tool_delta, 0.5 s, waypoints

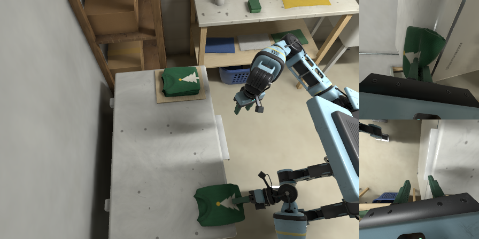R 248 923 545, -9 100 -3, -91 -10 -40, 46. L 206 1068 186, -89 45 -7, 45 89 5, 7. Base. Camera 1940, -2 88 48, 100 3 0

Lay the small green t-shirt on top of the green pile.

R520516515487495461504 L500504502510500500555
